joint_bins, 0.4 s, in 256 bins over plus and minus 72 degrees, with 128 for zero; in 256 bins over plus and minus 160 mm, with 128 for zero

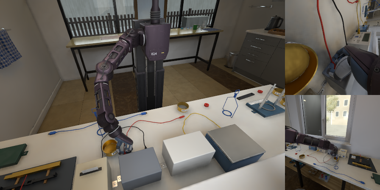R joints 64 44 -96 46 135 -36 -136, 602 -327 30, 60 -21 -77, -3 96 -28, 0, tips 16 31 88, 17 43 89, 5 37 53, -8 35 48, -18 35 43. Torso joints 730. Base. Camera 946 -301 616, -80 17 -58, 23 97 -4

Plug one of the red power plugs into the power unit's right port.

128 134 126 139 125 133 133 11 127 114 134 126 144 133 128 129 133 128 128 133 128 128 131 128 128 128 128
